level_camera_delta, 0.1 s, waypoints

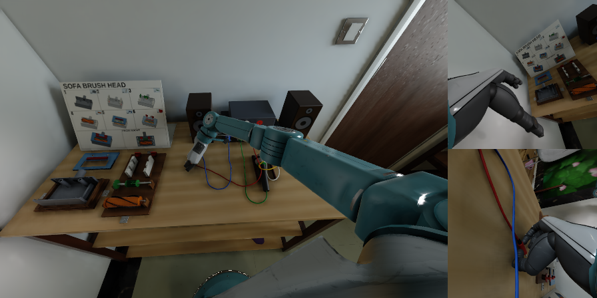R -148 532 404, -45 88 17, -36 0 -93, 6, tips 18 32 107, 18 62 108, 6 44 74. L -478 113 74, 0 100 0, 39 0 -92, 96, tips 15 12 123, 21 -106 124, 4 -106 125. Base. Head -23 47. Camera 531, 0 73 68, 100 0 0

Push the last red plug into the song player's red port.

R500500500500500500495t500503500i500495500m500500499 L500500501500500500500 B500500500 E501500
